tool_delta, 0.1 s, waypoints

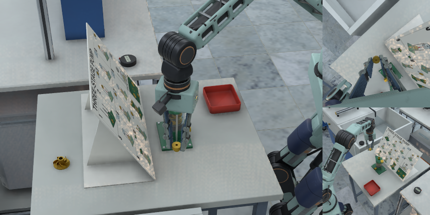R 36 935 1040, 1 100 0, -96 1 28, 25. Base. Camera 1059, 0 62 78, 100 0 0

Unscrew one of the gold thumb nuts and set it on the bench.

R507499566500500581489
